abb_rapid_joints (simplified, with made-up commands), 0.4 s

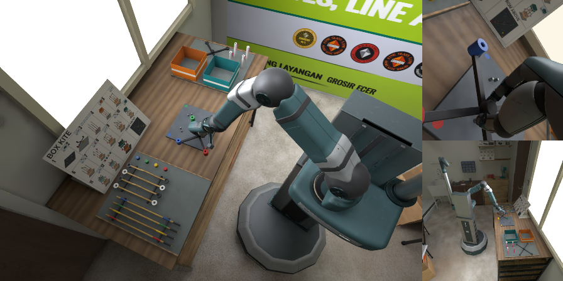R joints 89 49 109 -16 -17, 78 -563 73, -17 -5 -98, 25 -97 0, 4, tips 15 32 124, 15 63 126, 6 40 64. Torso joints 698. Base. Camera 472 -133 1076, -35 -32 -88, -62 78 -3
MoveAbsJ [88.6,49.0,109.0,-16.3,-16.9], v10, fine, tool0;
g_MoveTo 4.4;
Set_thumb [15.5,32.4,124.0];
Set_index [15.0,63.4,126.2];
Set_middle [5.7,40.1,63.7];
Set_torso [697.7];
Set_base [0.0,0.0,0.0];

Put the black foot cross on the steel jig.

MoveAbsJ [88.5,49.0,109.1,-16.3,-16.8], v200, fine, tool0;
g_MoveTo 0.0;
Set_thumb [17.2,49.9,118.0];
Set_index [17.7,46.5,120.9];
Set_middle [5.8,39.8,63.5];
Set_base [-72.5,0.0,0.0];
